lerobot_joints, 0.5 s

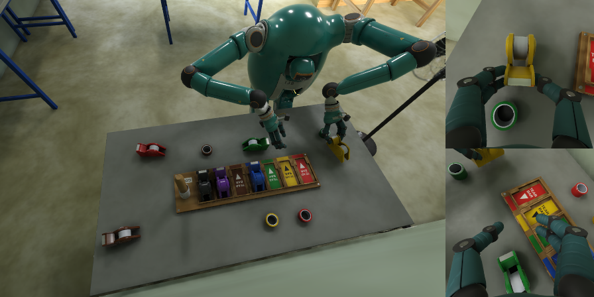R joints 45 76 -34 126 78 -54 83, 451 -175 127, 41 52 -75, 87 -47 14, 53, tips 0 -36 145, 12 34 146, -12 35 147. L joints 111 40 -112 126 -132 80 45, 454 105 67, 63 17 -76, 25 -97 0, 38, tips 0 28 145, 12 -28 146, -12 -28 146. Torso joints 474. Base. Camera 872 -544 879, -49 12 -87, 18 98 3
{"right_j1.pos": 45.4, "right_j2.pos": 75.7, "right_j3.pos": -33.9, "right_j4.pos": 126.2, "right_j5.pos": 78.5, "right_j6.pos": -53.9, "right_j7.pos": 82.8, "right_grip.pos": 42, "right_thumb_x.pos": 0.0, "right_thumb_y.pos": -35.8, "right_thumb_z.pos": 144.9, "right_index_x.pos": 11.5, "right_index_y.pos": 34.4, "right_index_z.pos": 146.1, "right_middle_x.pos": -11.5, "right_middle_y.pos": 34.8, "right_middle_z.pos": 146.6, "left_j1.pos": 110.8, "left_j2.pos": 40.5, "left_j3.pos": -111.7, "left_j4.pos": 125.8, "left_j5.pos": -131.7, "left_j6.pos": 80.0, "left_j7.pos": 45.2, "left_grip.pos": 30, "left_thumb_x.pos": 0.0, "left_thumb_y.pos": 27.5, "left_thumb_z.pos": 144.8, "left_index_x.pos": 11.5, "left_index_y.pos": -28.0, "left_index_z.pos": 146.3, "left_middle_x.pos": -11.5, "left_middle_y.pos": -27.9, "left_middle_z.pos": 146.2, "t1.pos": 474.3, "forward.pos": 0.0, "left.pos": 0.0, "turn_left.pos": 0.0}

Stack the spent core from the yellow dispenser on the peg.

{"right_j1.pos": 80.4, "right_j2.pos": 41.1, "right_j3.pos": -56.5, "right_j4.pos": 99.5, "right_j5.pos": 74.8, "right_j6.pos": -88.7, "right_j7.pos": 77.5, "right_grip.pos": 43, "right_thumb_x.pos": 0.0, "right_thumb_y.pos": -36.1, "right_thumb_z.pos": 145.0, "right_index_x.pos": 11.5, "right_index_y.pos": 34.7, "right_index_z.pos": 146.1, "right_middle_x.pos": -11.5, "right_middle_y.pos": 34.6, "right_middle_z.pos": 146.6, "left_j1.pos": 109.0, "left_j2.pos": 35.8, "left_j3.pos": -114.3, "left_j4.pos": 124.4, "left_j5.pos": -145.1, "left_j6.pos": 71.9, "left_j7.pos": 37.5, "left_grip.pos": 19, "left_thumb_x.pos": 0.0, "left_thumb_y.pos": 3.0, "left_thumb_z.pos": 136.0, "left_index_x.pos": 11.5, "left_index_y.pos": -8.0, "left_index_z.pos": 140.4, "left_middle_x.pos": -11.5, "left_middle_y.pos": -9.0, "left_middle_z.pos": 140.4, "t1.pos": 473.6, "forward.pos": 0.0, "left.pos": 0.1, "turn_left.pos": 0.0}
